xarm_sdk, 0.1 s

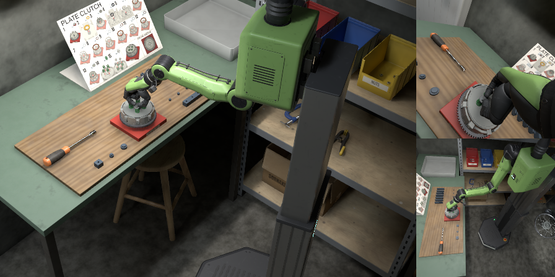R 555 -162 964, 0 0 -100, 100 -2 0, 0, tips 16 35 107, 19 54 109, 7 45 70, -10 41 62. Base. Camera -224 1238 2317, 24 -68 -69, -93 -37 4
arm.set_servo_cartesian([554.5, -162.3, 963.7, -179.9, -0.1, 88.7])
arm.set_gripper_position(0)
arm.move_thumb(16.1, 34.8, 107.2)
arm.move_index(18.6, 54.0, 109.0)
arm.move_middle(6.8, 44.6, 69.7)
arm.move_ring(-9.9, 41.0, 61.9)
base.move(0.0, 0.0, 0.0)

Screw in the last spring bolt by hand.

arm.set_servo_cartesian([554.2, -162.3, 962.9, -179.9, -0.1, 88.7])
arm.set_gripper_position(24)
arm.move_thumb(19.1, 32.8, 106.2)
arm.move_index(18.6, 59.0, 108.0)
arm.move_middle(6.7, 44.6, 68.9)
arm.move_ring(-9.9, 40.8, 61.2)
